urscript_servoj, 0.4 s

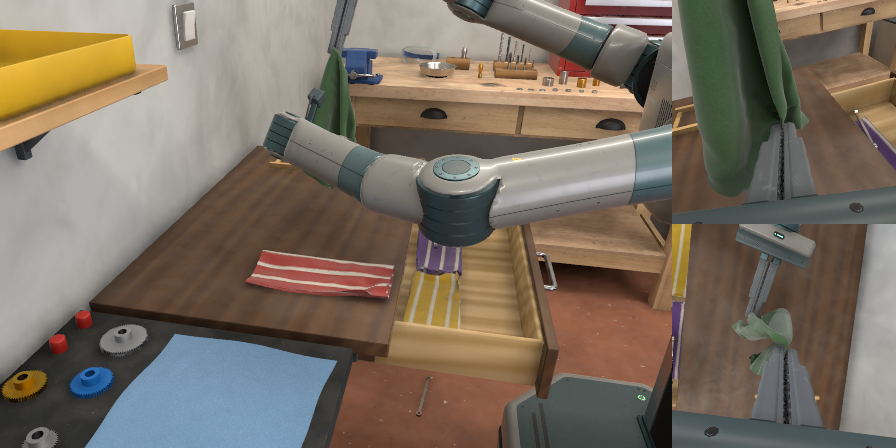R joints 107 19 -73 65 -86 100 -41, 741 -90 1151, 21 20 -96, 98 -2 21, 3. L joints 79 24 -77 63 140 -66 -75, 717 -33 945, -17 -90 -40, -98 18 0, 2. Torso joints 595. Base. Camera 492 1058 1333, 19 -88 -45, -98 -21 1
servoj([1.8748, 0.3291, -1.2700, 1.1283, -1.4979, 1.7525, -0.7108]) # right
rq_move(250) # right
servoj([1.3872, 0.4116, -1.3515, 1.1020, 2.4394, -1.1531, -1.3142]) # left
rq_move(250) # left
set_torso([0.595])
set_base([0.000, 0.000, 0.0000])

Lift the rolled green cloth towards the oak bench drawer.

servoj([1.8739, 0.3323, -1.2701, 1.1276, -1.4988, 1.7519, -0.7151]) # right
rq_move(255) # right
servoj([1.4017, 0.4177, -1.3599, 1.1116, 2.4256, -1.1496, -1.3011]) # left
